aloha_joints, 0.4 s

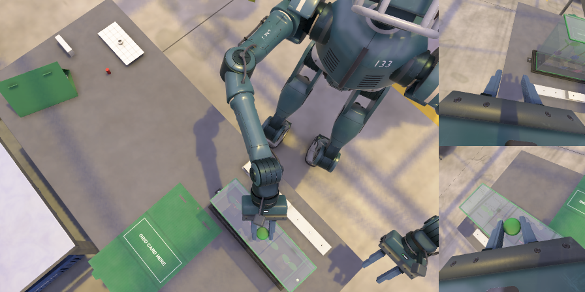R joints 102 10 -95 58 -88 55 19, 678 18 219, 53 37 -76, 54 -84 -3, 33. L joints 59 62 -45 99 68 -65 -166, 594 329 167, 68 -20 -70, -28 -96 1, 42. Torso joints 334. Base. Camera 778 -52 1160, -25 -16 -95, -53 85 0
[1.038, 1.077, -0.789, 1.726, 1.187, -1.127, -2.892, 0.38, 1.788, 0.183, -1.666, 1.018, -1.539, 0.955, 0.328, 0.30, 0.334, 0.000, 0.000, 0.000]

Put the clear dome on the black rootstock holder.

[1.038, 1.077, -0.789, 1.727, 1.186, -1.127, -2.891, 0.38, 1.773, 0.171, -1.668, 0.996, -1.553, 0.921, 0.320, 0.00, 0.334, 0.000, 0.000, 0.000]
